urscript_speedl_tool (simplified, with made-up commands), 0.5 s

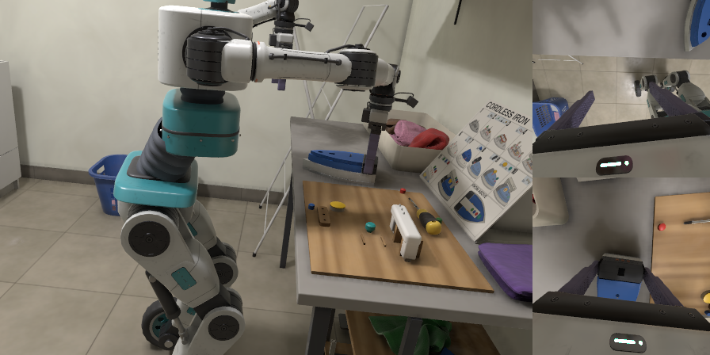R 345 399 1225, 0 100 1, -25 1 -97, 101. L 65 239 1529, 0 100 0, 13 0 -99, 128. Base. Camera 451, 4 36 93, 100 -10 0

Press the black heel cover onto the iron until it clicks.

right: speedl(in_tool([0.000, 0.001, 0.000, 0.00, 0.01, -0.01]), a=5)
right: rq_move(28)
left: speedl(in_tool([0.000, 0.000, 0.000, 0.00, 0.00, 0.00]), a=5)
left: rq_move(0)
set_base([0.000, 0.000, 0.000])
